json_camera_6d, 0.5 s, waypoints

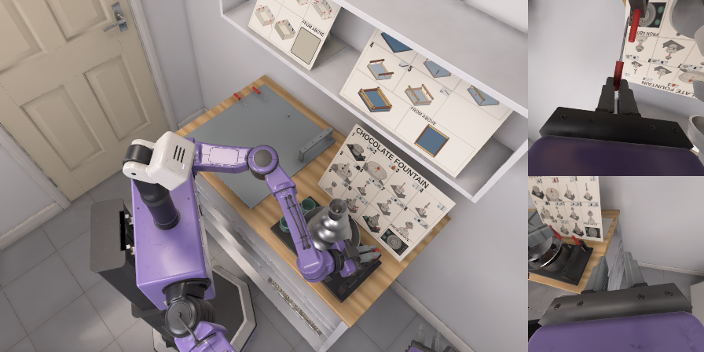R 429 412 1005, 40 -36 85, 89 39 -25, 31. L 328 228 1160, 92 -11 37, -30 -81 51, 12. Base. Camera 1325, 0 -53 -85
{"right": {"position": [0.429, 0.412, 1.005], "rotation": [0.244, -0.848, -0.471, 0.885, 0.393, -0.249], "gripper": 0.031}, "left": {"position": [0.328, 0.228, 1.160], "rotation": [-0.241, 0.581, 0.777, -0.301, -0.806, 0.510], "gripper": 0.012}, "base": [0.000, 0.000, 0.000]}

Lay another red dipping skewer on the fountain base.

{"right": {"position": [0.429, 0.412, 1.005], "rotation": [0.244, -0.848, -0.470, 0.886, 0.392, -0.249], "gripper": 0.031}, "left": {"position": [0.328, 0.238, 1.176], "rotation": [-0.243, 0.581, 0.777, -0.300, -0.807, 0.509], "gripper": 0.000}, "base": [0.000, 0.000, 0.000]}
